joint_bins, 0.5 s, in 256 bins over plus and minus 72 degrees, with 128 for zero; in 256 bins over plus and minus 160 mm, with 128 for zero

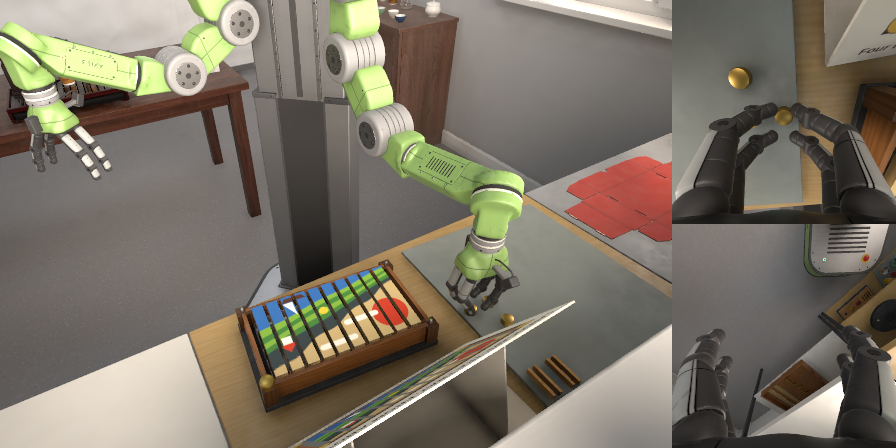R joints 35 -41 89 69 108 162 -17, 349 -385 235, 0 0 -100, 0 100 0, 126, tips 18 -74 147, 18 74 147, -18 74 147, -18 -74 147. L joints 48 -6 36 67 140 119 -143, 350 499 43, 0 0 -100, 58 -81 0, 14, tips 19 15 147, 18 -15 147, -18 -14 147, -18 15 147. Torso joints 743. Base. Camera 1009 426 721, -75 -24 -61, -28 96 -3

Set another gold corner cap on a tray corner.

128 128 128 128 128 128 128 255 128 128 128 128 128 128 128 128 128 128 128 128 128 130 124 126 131 123 131 28 128 128 128 128 128 128 128 128 128 128 128 128 128 128 128 128
